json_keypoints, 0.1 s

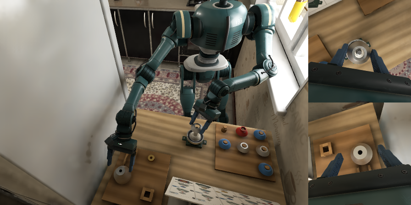R 660 -558 100, 58 -22 -79, -35 -94 0, 88. L 516 -201 125, 26 -39 -88, -86 -52 -2, 57. Base. Camera 987 -394 820, -68 0 -73, 6 100 -6
{"right": {"points": [590.3, -531.2, 194.4, 678.7, -507.2, 100.0, 640.5, -608.4, 100.3]}, "left": {"points": [484.2, -153.9, 231.0, 482.7, -220.9, 124.2, 548.5, -181.1, 126.1]}, "base": [0.0, 0.0, 0.000]}

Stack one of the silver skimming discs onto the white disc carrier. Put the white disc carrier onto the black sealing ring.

{"right": {"points": [590.3, -531.1, 194.5, 678.8, -506.9, 100.0, 640.6, -608.1, 100.3]}, "left": {"points": [484.2, -155.3, 199.5, 485.6, -220.4, 92.7, 546.0, -183.8, 94.5]}}
